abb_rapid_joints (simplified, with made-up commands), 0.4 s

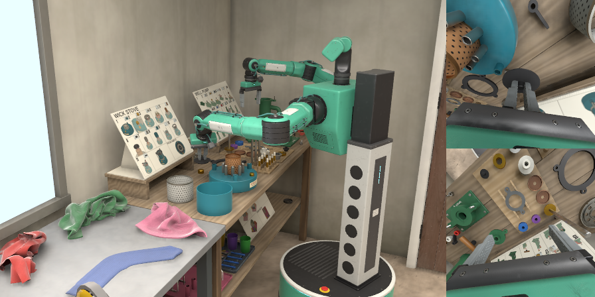R joints 103 6 -85 80 -78 98 -104, 572 80 1043, 0 0 -100, 0 100 0, 110. L joints 84 120 -88 117 106 -66 -35, 335 601 912, 36 -21 -91, 48 88 -1, 13. Torso joints 547. Base. Camera -1226 1819 1570, 72 -62 -30, -65 -76 0
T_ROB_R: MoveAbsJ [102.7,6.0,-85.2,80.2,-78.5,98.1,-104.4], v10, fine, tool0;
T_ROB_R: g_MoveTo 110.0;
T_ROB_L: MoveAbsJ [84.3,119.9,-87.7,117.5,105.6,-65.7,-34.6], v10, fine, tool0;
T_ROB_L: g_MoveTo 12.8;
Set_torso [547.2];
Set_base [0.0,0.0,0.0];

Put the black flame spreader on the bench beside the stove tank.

T_ROB_R: MoveAbsJ [102.5,6.1,-85.3,80.5,-78.7,97.8,-104.3], v10, fine, tool0;
T_ROB_L: MoveAbsJ [83.7,113.4,-99.8,109.8,101.5,-53.2,-34.7], v300, fine, tool0;
T_ROB_L: g_MoveTo 0.0;
Set_torso [550.9];
